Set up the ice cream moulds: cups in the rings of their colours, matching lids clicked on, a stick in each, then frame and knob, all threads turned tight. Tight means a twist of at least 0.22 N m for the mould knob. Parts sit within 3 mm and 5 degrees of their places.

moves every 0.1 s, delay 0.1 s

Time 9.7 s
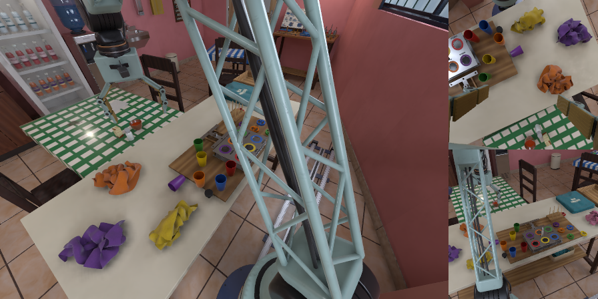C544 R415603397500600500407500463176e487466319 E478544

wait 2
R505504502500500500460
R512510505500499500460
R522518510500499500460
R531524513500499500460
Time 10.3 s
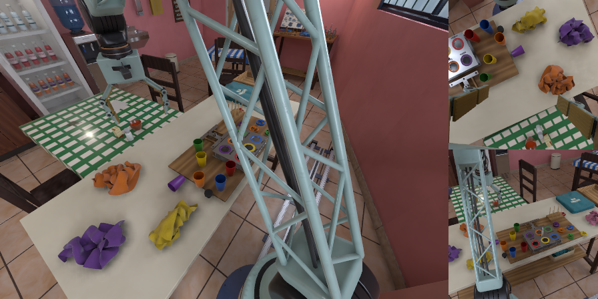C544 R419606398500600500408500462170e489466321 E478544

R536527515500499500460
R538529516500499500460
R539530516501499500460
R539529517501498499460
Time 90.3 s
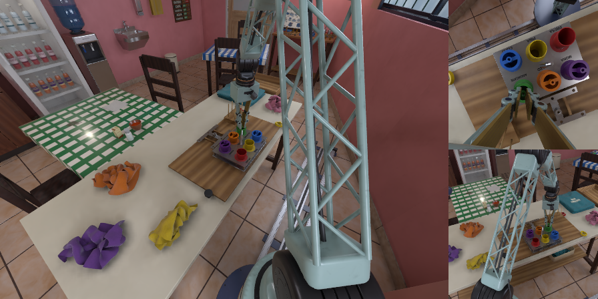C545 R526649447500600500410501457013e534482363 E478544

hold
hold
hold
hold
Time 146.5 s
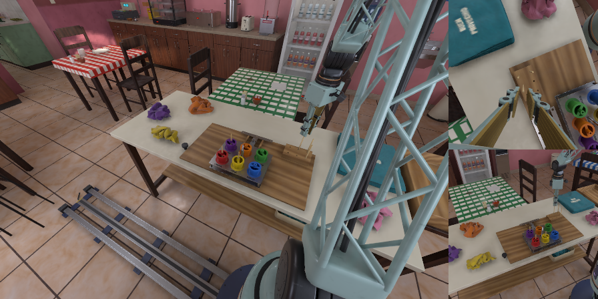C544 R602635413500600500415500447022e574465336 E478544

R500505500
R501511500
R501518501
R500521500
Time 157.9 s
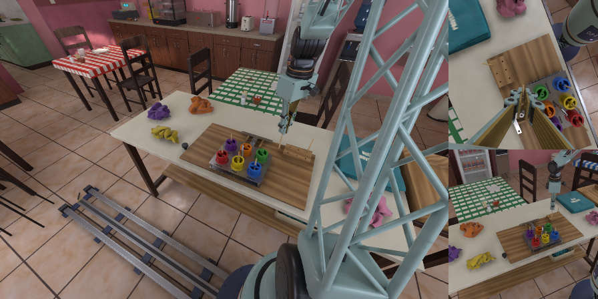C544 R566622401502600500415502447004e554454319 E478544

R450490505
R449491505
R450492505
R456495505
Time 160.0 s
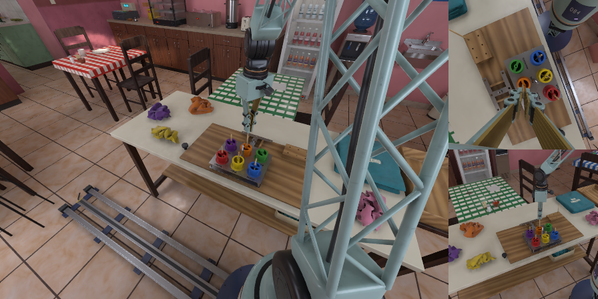C544 R529627406500600501416501447005e538457326 E478544

R500542498
R500530498
R501516500
R501505499
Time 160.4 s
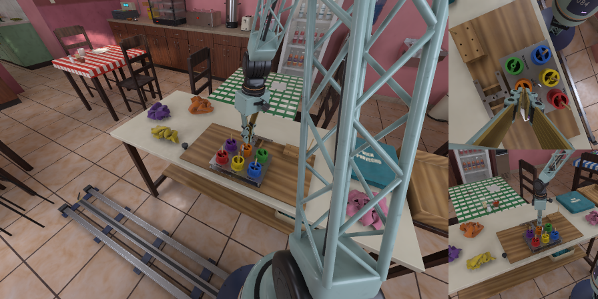C545 R529641405500600501415500447004e537462335 E478545

hold
hold
hold
R500500501500500500516
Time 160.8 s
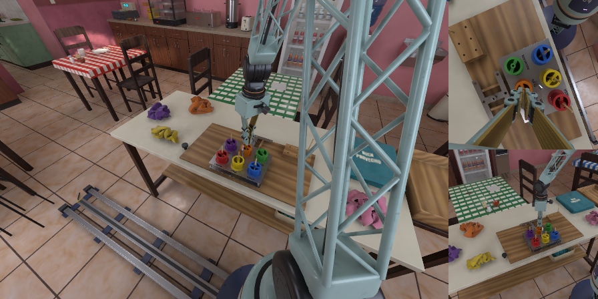C544 R529642405500600501415501447004e537462336 E478544

hold
R500500500
hold
R500499500
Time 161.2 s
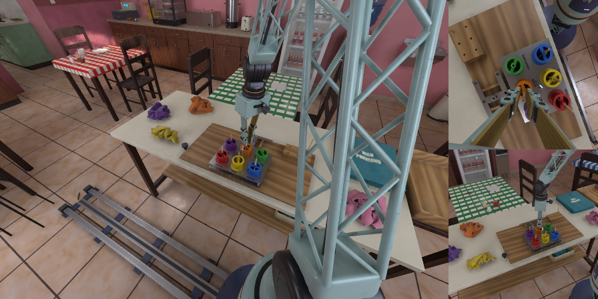C544 R529642405500600501415501447022e537462336 E478544

R500492500
R501484500
R505470499
R512463501
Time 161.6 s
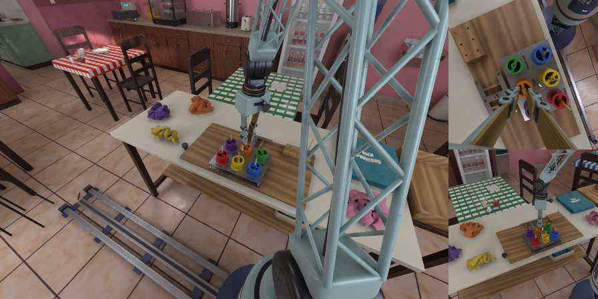C544 R529639405500600501415501447022e537461333 E478544

R529472501
R545489503
R553500502
R554502502
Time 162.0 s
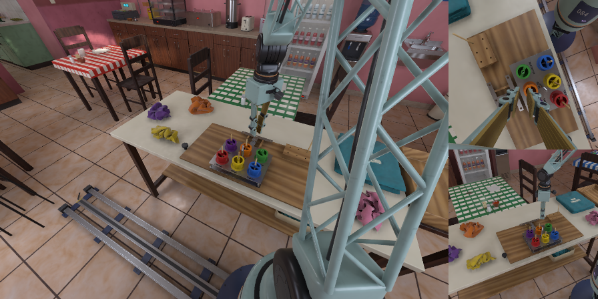C545 R544627406499600502416500446022e546456324 E478544

R554504503
R555504502499500498500
R554503502
R554503502
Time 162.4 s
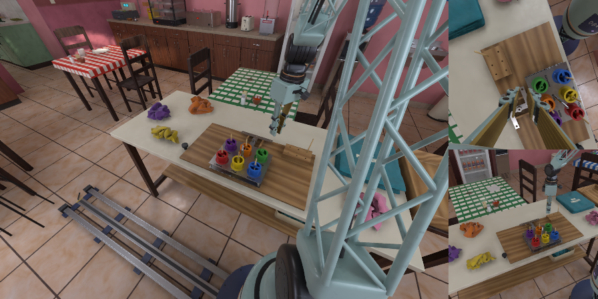C544 R568628407498600501416498446022e558458327 E478544

R554504502
R555504502
R555504502
R553503502
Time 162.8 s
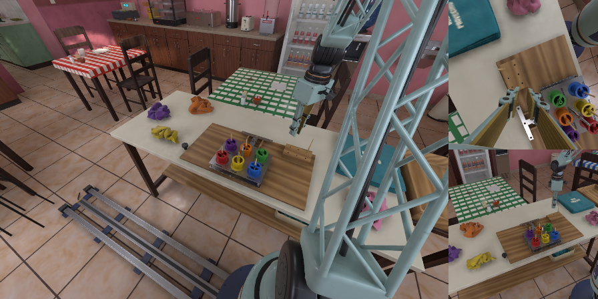C545 R592630408497600501416498446022e570461329 E478544

R548505502
R539508502
R524510501
R510511501500500497500
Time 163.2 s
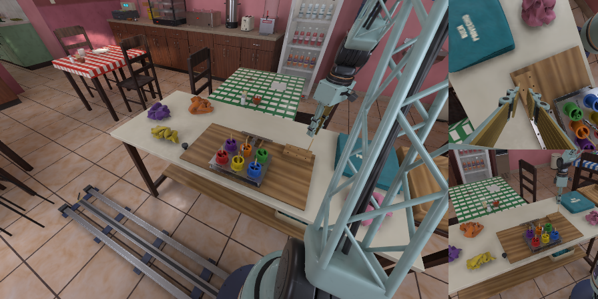C544 R611632408498600500416498446022e579464332 E478544

R502507500
hold
R501500500
hold
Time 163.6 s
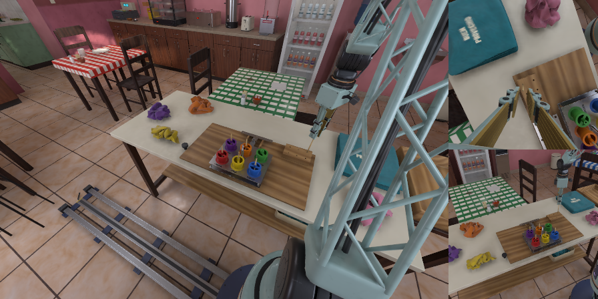C544 R612634409500600500416500446022e579465333 E478544

hold
hold
hold
R500505499
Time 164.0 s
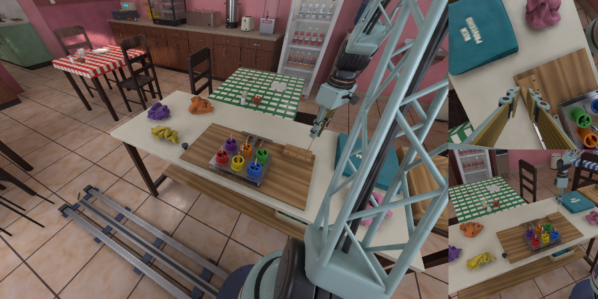C544 R612635409500600500416500446022e579465333 E478544

R500511498
R501518499
R501521499
R500518500
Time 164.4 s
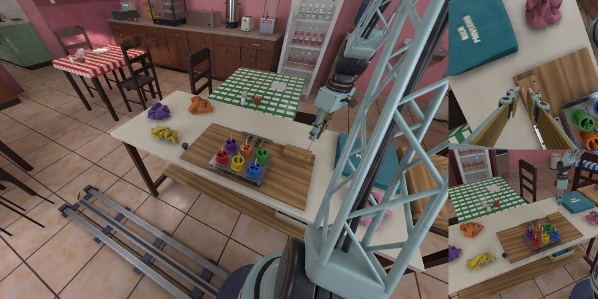C544 R612639408500600500416500446022e580467336 E478544

R500510500
R500504500
hold
hold
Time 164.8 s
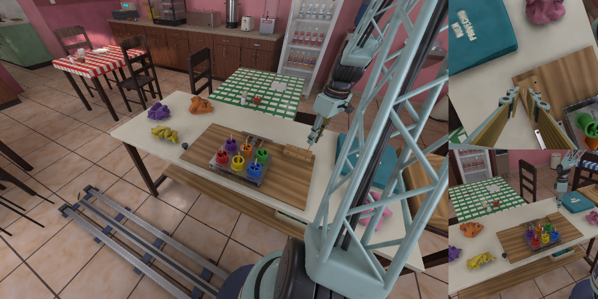C545 R612645408500600500416500446022e582469339 E478544

R500500500500500500478
R500500500
hold
hold
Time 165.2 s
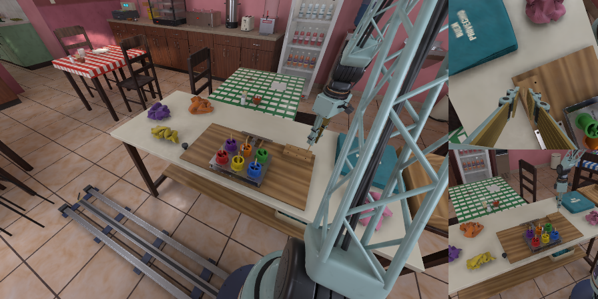C544 R612644408500600500416500446014e582469339 E478544

hold
hold
R500499500
R500493500
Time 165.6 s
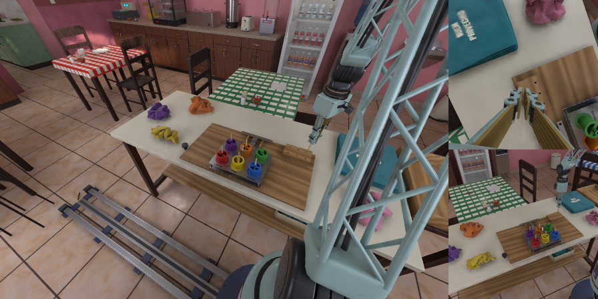C545 R612644408500600500416500446004e582469339 E478544

R499485500
R496474499
R490466498
R475469495
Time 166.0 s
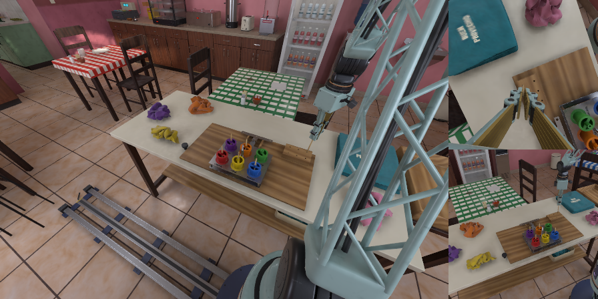C544 R610634408500600501416501446004e577464332 E478544

R460479492
R452485491
R451485490
R452486491
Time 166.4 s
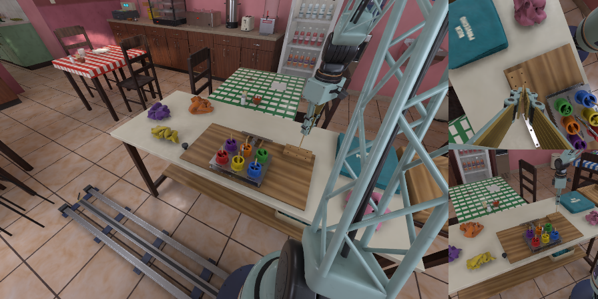C544 R594626404502600501416503447004e568459325 E478544

R451488491
R451488491
R451488490
R451488490
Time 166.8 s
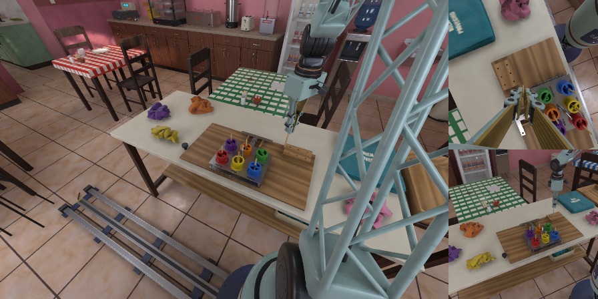C544 R570620400502600501416503446004e554453315 E478544

R452490490
R457493491
R465497493
R478502496
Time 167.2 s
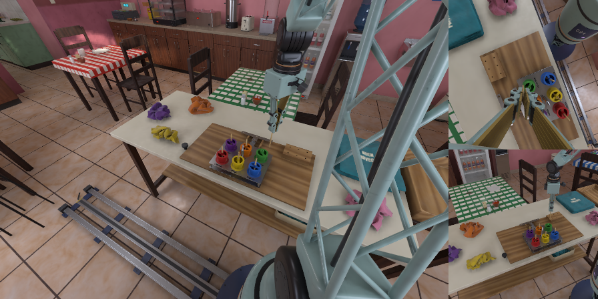C544 R551616396502600501416503446004e547450310 E478544

R489505498
R496505499
R499502500
hold
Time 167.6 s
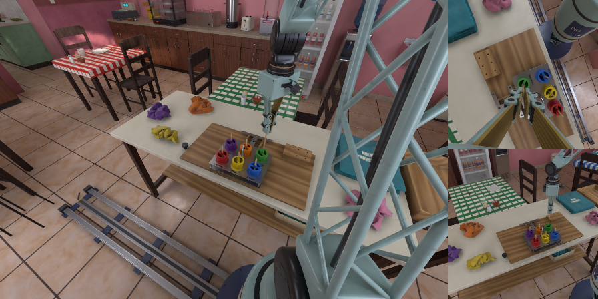C544 R548618395500600500416500446004e546451310 E478544

hold
hold
R499506500
R499512500
R499516501
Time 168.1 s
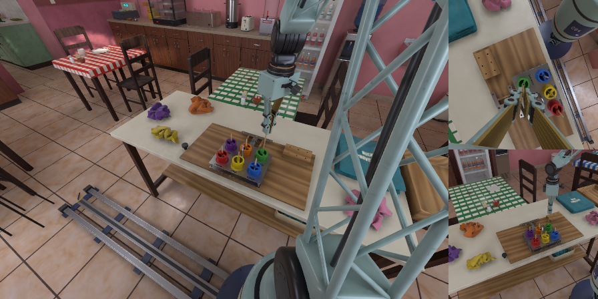C544 R548619396500600500416500446004e546452313 E478544

R500517500
R500525500
R500533500
R500535500
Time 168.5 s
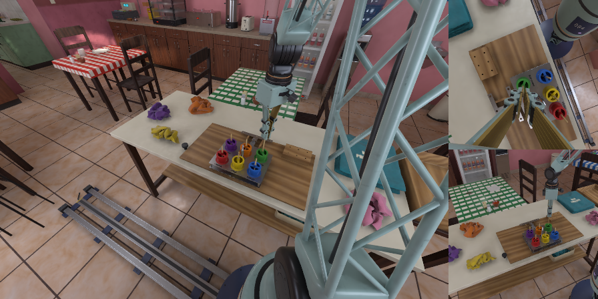C544 R548629396500600500416500446004e546455322 E478544

R500531500
R500521500
R500513499
R500505499
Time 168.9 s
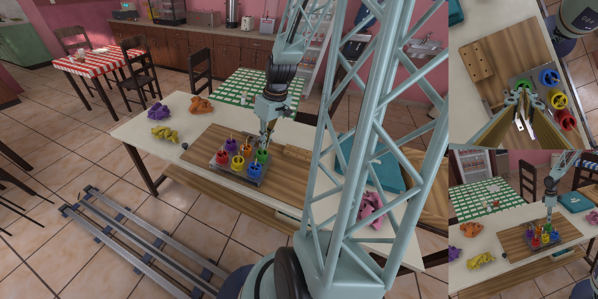C545 R548641396500600500416500446004e546459330 E478545

hold
R500501500
hold
R500501500500500500516
hold
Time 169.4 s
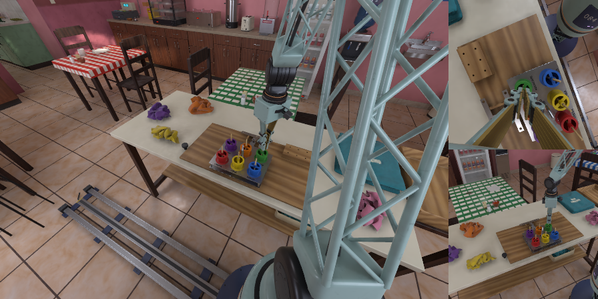C544 R548642396500600500416500446004e546459330 E478544

hold
hold
R500498500
R500492500
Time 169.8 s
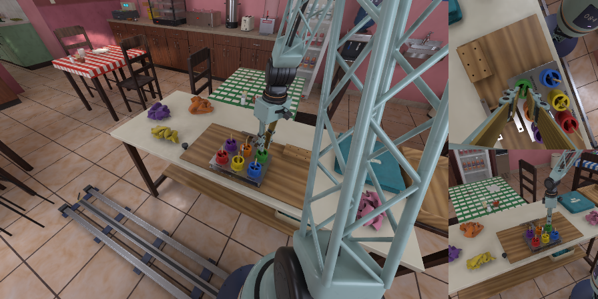C544 R548642395500600500416500446022e546459330 E478544

R500485502500501500521
R499478507499503500500
R499476513499505500500
R499486515500511500500
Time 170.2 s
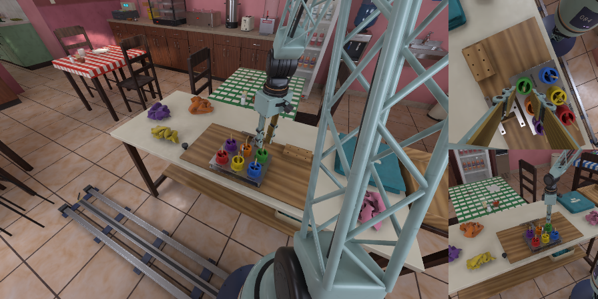C544 R548633398500600500413500450043e546456325 E478544

R499499516500516500500
R498508520500518500500
R498509523500519500500
R498509524500519500500
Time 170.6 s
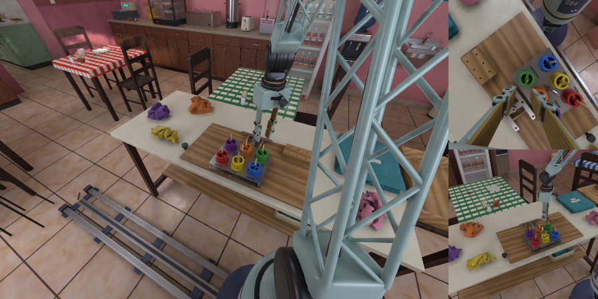C544 R547635407500600499403500475043e546460332 E478544

R498510524501518500500
R498510523501518500500
R498509523501518500500
R498510524501518500500
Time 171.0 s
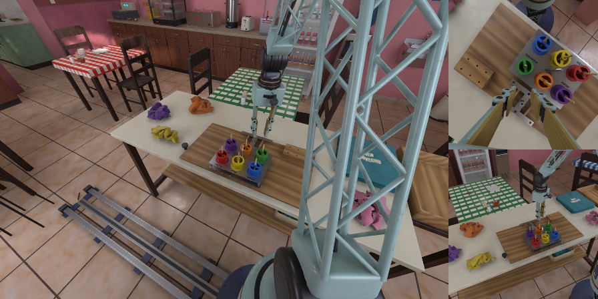C544 R546639418500600499400500504043e545465341 E478544

R497509524502518500500
R497510524502518500500
R498509522502518500500
R499509518501518500500
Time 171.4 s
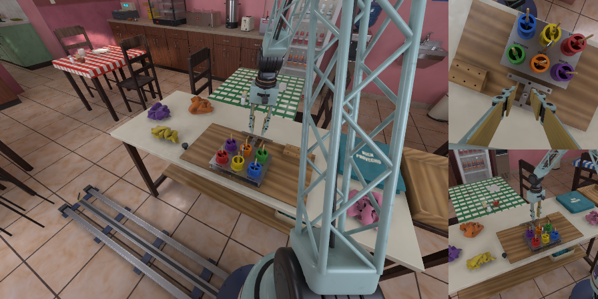C545 R545643428500600499405501532043e545471350 E478544

R499510513501516500500
R498520511501510500500
R499530511
R499526508
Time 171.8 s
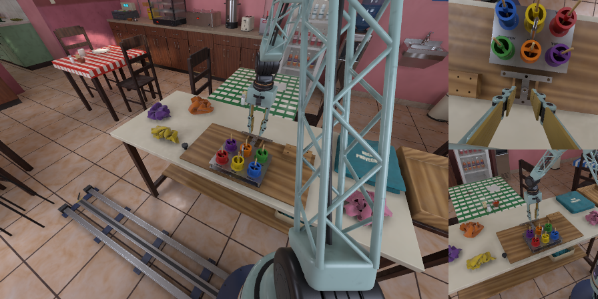C544 R544652434500600498412501547043e545477359 E478544

R500516503
R500506500
R500502500
hold
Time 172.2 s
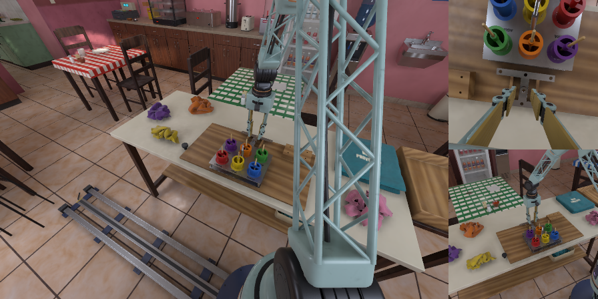C544 R544656434500600499412501547043e544480362 E478544

R500500500501500500500
R500500500
hold
R500501500
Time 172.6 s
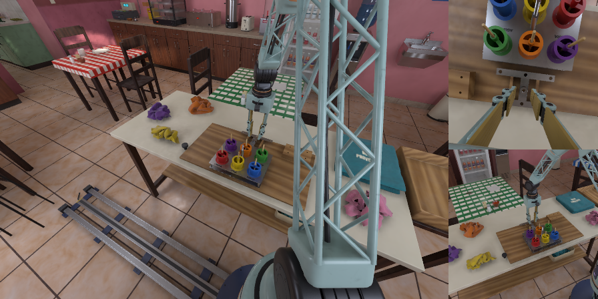C544 R544656434500600500412500547043e544479361 E478544

R500506500
R500512500
R500519500
R500523500
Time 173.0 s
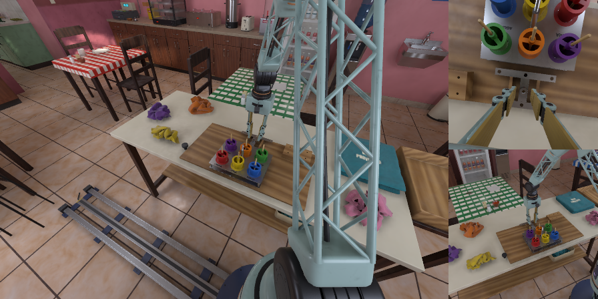C544 R544660434500600500412500547043e544481363 E478544

R500520500
R500512500
R500505500
hold
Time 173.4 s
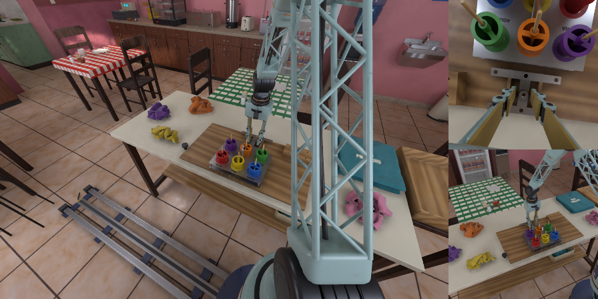C544 R544667435500600500412500547043e544485368 E478544

hold
R500500500500500500460
R500500500500500500460
R500500500500500500460
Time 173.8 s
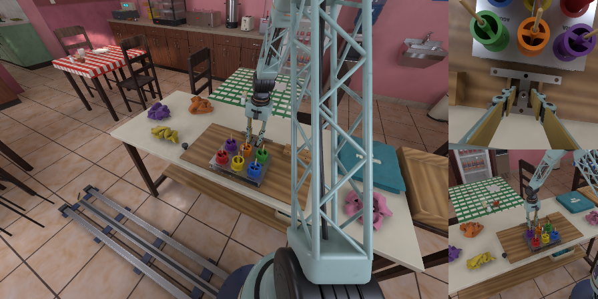C545 R544668435500600500412500547035e544485368 E478544

R500500500500500500465
hold
hold
R500499500
R500493500
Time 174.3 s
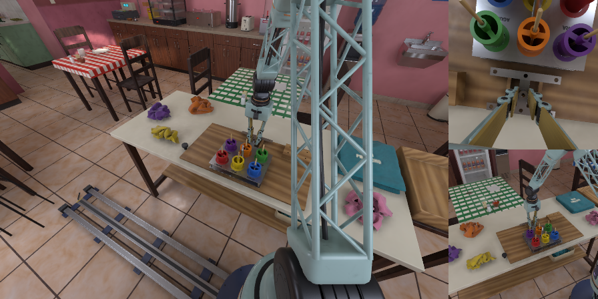C544 R544667435500600500412500547027e544485368 E478544

R499484499
R499468498
R498456497
R496449492
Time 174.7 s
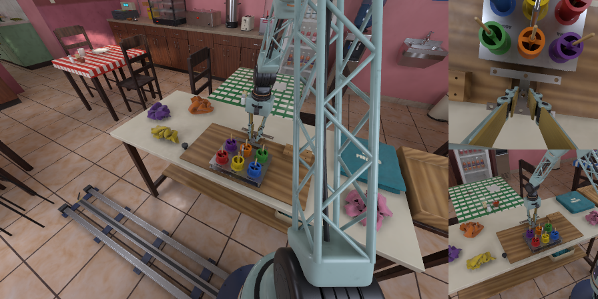C544 R544655434500600501412500547027e544478360 E478544

R493450487
R489455478
R484461470
R480473463
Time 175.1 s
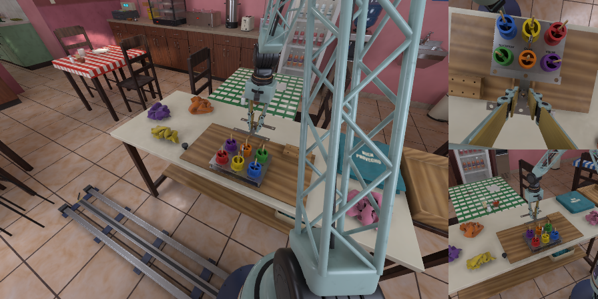C544 R540637426500600501412500547027e543468346 E478544

R477483456
R476492453
R476496453
R479499459
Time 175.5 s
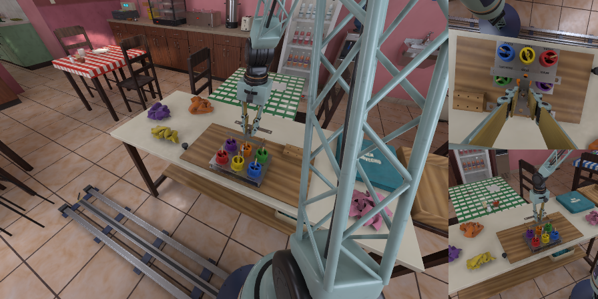C544 R529630405501600502412500547027e537457326 E478544

R483501466
R489505478
R495507489
R498506497
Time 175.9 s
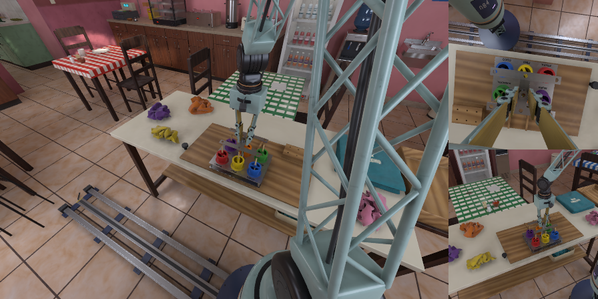C544 R524632395501600501412500547027e535455321 E478544

hold
hold
hold
hold
R500505500
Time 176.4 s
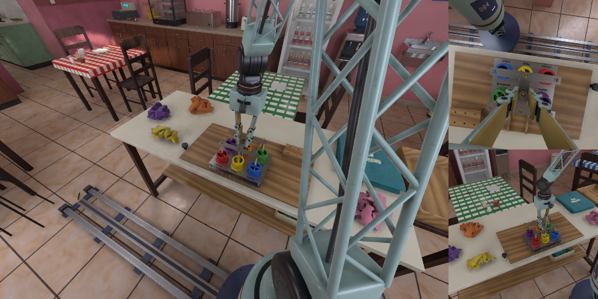C544 R523633394500600500412500547027e534456322 E478544

R500510501
R500512501
R500510499
R500505499
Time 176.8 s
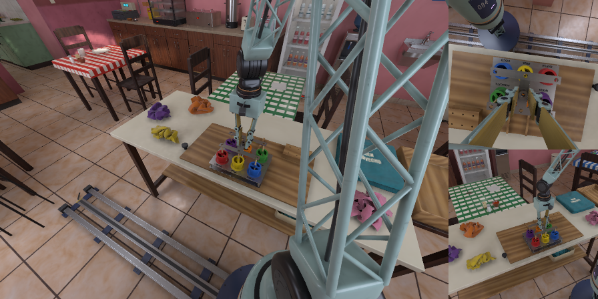C544 R523637394500600500412500547027e534458327 E478544

hold
R500499500
hold
hold
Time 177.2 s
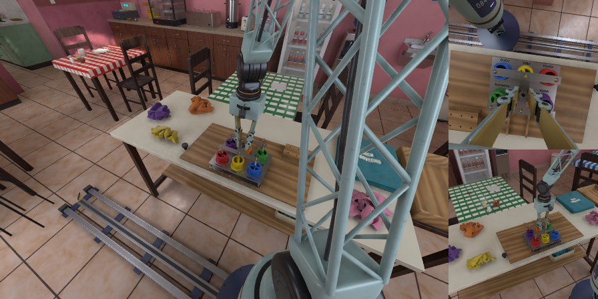C544 R523638394500600500412500547027e534458327 E478544

hold
R500506500
R500513500
R500515500
